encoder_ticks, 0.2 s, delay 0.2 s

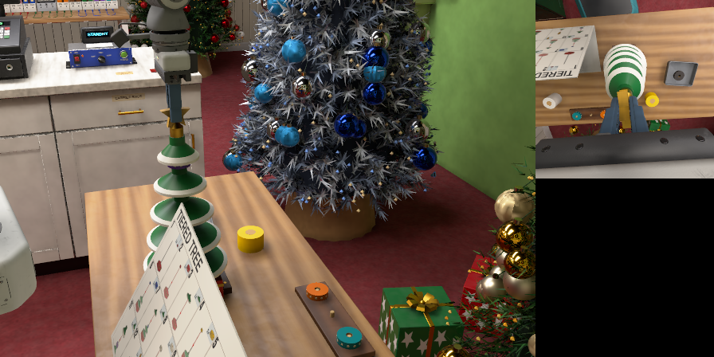R joints -2 8 120 0 53 15, 469 14 1113, -1 0 -100, 23 97 0, 13. Torso joints 572. Camera 83 -911 1429, 49 77 -41, 84 -54 0
2026,2142,3408,2048,2646,2220,13,572

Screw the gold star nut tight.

2026,2142,3408,2049,2645,2344,0,572
